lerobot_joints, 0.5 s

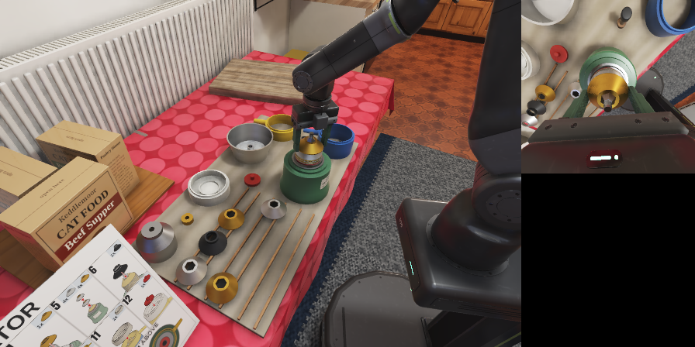R joints 23 33 100 0 47 41, 421 -226 185, 0 1 -100, -90 -43 0, 73. Torso joints 478. Base. Camera 458 432 687, 11 -71 -69, -99 -15 0
{"j1.pos": 23.3, "j2.pos": 33.0, "j3.pos": 100.2, "j4.pos": 0.4, "j5.pos": 47.0, "j6.pos": 41.2, "grip.pos": 66, "t1.pos": 477.9, "forward.pos": 0.0, "left.pos": 0.0, "turn_left.pos": 0.0}

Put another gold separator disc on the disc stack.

{"j1.pos": 23.3, "j2.pos": 34.7, "j3.pos": 100.8, "j4.pos": 0.4, "j5.pos": 44.4, "j6.pos": 41.1, "grip.pos": 59, "t1.pos": 477.9, "forward.pos": -0.1, "left.pos": 0.2, "turn_left.pos": 0.0}
